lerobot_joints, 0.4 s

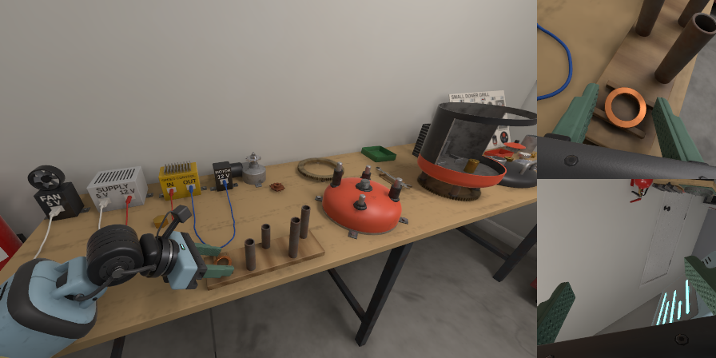R joints 52 71 36 128 -41 60 139, 358 -274 401, 36 93 -7, -85 30 -42, 110. L joints 77 40 -42 114 -117 62 -2, 570 104 36, 44 -64 -63, -82 -57 1, 55. Torso joints 270. Base. Camera 245 -1 435, 86 -1 -50, -1 -100 0
{"right_j1.pos": 52.2, "right_j2.pos": 71.0, "right_j3.pos": 35.8, "right_j4.pos": 127.7, "right_j5.pos": -41.1, "right_j6.pos": 60.1, "right_j7.pos": 138.6, "right_grip.pos": 100, "left_j1.pos": 77.3, "left_j2.pos": 40.1, "left_j3.pos": -42.5, "left_j4.pos": 114.0, "left_j5.pos": -117.0, "left_j6.pos": 61.7, "left_j7.pos": -2.1, "left_grip.pos": 50, "t1.pos": 270.3, "forward.pos": 0.0, "left.pos": 0.0, "turn_left.pos": 0.0}

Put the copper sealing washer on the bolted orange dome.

{"right_j1.pos": 52.2, "right_j2.pos": 71.0, "right_j3.pos": 35.8, "right_j4.pos": 127.7, "right_j5.pos": -41.1, "right_j6.pos": 60.1, "right_j7.pos": 138.6, "right_grip.pos": 100, "left_j1.pos": 77.3, "left_j2.pos": 40.1, "left_j3.pos": -42.5, "left_j4.pos": 114.0, "left_j5.pos": -117.0, "left_j6.pos": 61.7, "left_j7.pos": -2.1, "left_grip.pos": 42, "t1.pos": 270.3, "forward.pos": 0.0, "left.pos": 0.0, "turn_left.pos": 0.0}
